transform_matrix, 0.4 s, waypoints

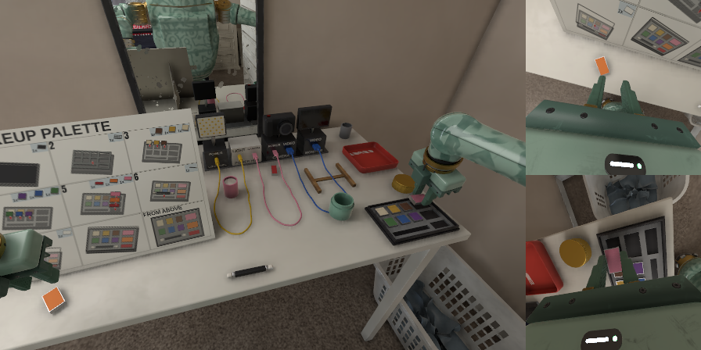R 563 -535 47, 13 -21 -97, -99 2 -13, 25. L 503 278 108, 29 3 -96, 7 -100 -1, 29. Base. Camera 211 -21 489, 76 -19 -62, -25 -97 0
right matrix: -0.050 -0.991 0.126 0.563 -0.977 0.022 -0.214 -0.535 0.210 -0.134 -0.969 0.047; gripper: 0.025
left matrix: 0.954 0.069 0.292 0.503 0.063 -0.998 0.030 0.278 0.293 -0.010 -0.956 0.108; gripper: 0.029
base: 0.000 0.000 0.000

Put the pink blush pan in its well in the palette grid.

right matrix: -0.049 -0.991 0.126 0.564 -0.977 0.021 -0.214 -0.547 0.209 -0.134 -0.969 0.031; gripper: 0.000
left matrix: 0.954 0.069 0.292 0.503 0.063 -0.998 0.029 0.279 0.293 -0.010 -0.956 0.107
